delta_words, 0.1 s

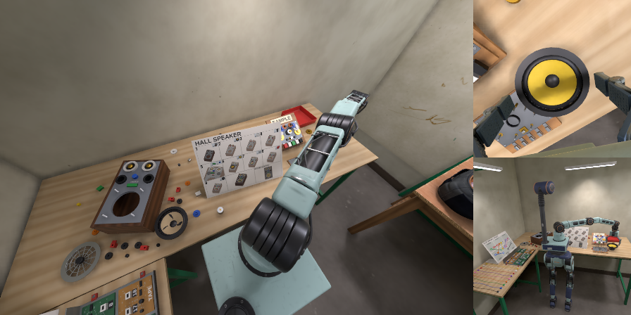R 529 670 627, 1 100 0, 100 -1 3, 138. Base. Head -24 52. Camera 1548, 0 79 61, 100 0 0

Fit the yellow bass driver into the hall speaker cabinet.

R down 15 away 1 tipaway 0 B500500500 E500500
